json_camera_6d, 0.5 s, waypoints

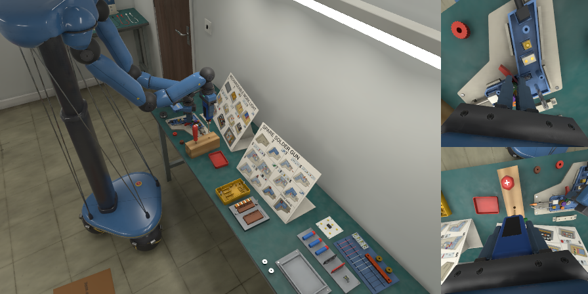R -66 -191 1721, -1 73 68, -55 -57 61, 46. L -195 -171 2013, -1 73 68, 11 -68 73, 12. Base. Camera 1289, 1 -73 -68
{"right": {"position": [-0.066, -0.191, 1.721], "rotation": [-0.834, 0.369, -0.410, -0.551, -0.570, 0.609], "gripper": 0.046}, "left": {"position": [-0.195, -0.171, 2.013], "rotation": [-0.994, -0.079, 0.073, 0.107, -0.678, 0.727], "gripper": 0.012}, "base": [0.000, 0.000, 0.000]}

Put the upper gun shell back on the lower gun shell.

{"right": {"position": [-0.066, -0.191, 1.720], "rotation": [-0.834, 0.369, -0.410, -0.551, -0.570, 0.609], "gripper": 0.036}, "left": {"position": [-0.195, -0.171, 2.014], "rotation": [-0.995, -0.076, 0.070, 0.103, -0.677, 0.728], "gripper": 0.019}, "base": [0.000, 0.000, 0.000]}
